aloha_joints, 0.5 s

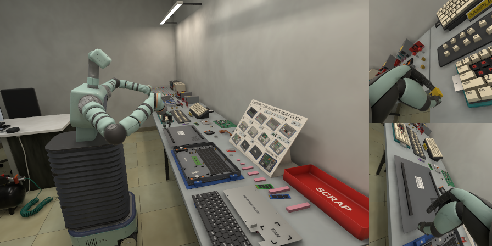R joints 42 72 -15 121 105 -87 35, 483 -247 141, -1 0 -100, 77 63 0, 13, tips 13 21 104, 13 58 105, 5 36 63. L joints 40 98 -43 91 83 -53 63, 527 562 71, 0 1 -100, -89 -46 -1, 5, tips 13 -28 104, 14 -53 105, 5 -38 53. Torso joints 179. Base. Camera 317 -1350 534, 23 92 -32, 97 -25 -3
[0.697, 1.703, -0.743, 1.588, 1.455, -0.927, 1.103, 0.06, 0.013, -0.028, 0.104, 0.014, -0.053, 0.105, 0.005, -0.038, 0.053, 0.740, 1.262, -0.253, 2.112, 1.830, -1.521, 0.617, 0.16, 0.013, 0.021, 0.104, 0.013, 0.058, 0.105, 0.005, 0.036, 0.063, 0.179, 0.000, 0.000, 0.000]

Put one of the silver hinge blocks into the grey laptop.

[0.779, 1.690, -0.663, 1.779, 1.722, -0.926, 0.575, 0.00, 0.015, -0.040, 0.100, 0.015, -0.042, 0.101, 0.005, -0.038, 0.053, 0.879, 1.110, -0.487, 2.014, 1.395, -1.670, 1.280, 0.16, 0.013, 0.021, 0.104, 0.013, 0.058, 0.105, 0.005, 0.036, 0.063, 0.179, 0.000, 0.000, 0.000]
